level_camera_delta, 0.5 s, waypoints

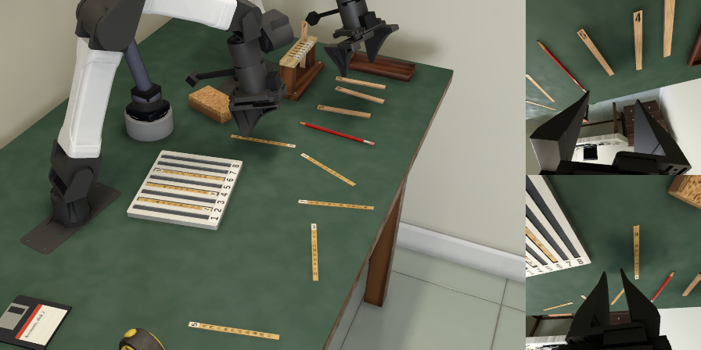R -26 768 1152, 25 97 -8, 25 2 97, 24. L 210 714 1323, 33 91 -25, 81 -14 57, 75. Camera 1626, 1 61 79, 100 -1 0

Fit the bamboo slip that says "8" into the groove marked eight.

R533525538500501501500 L500500500
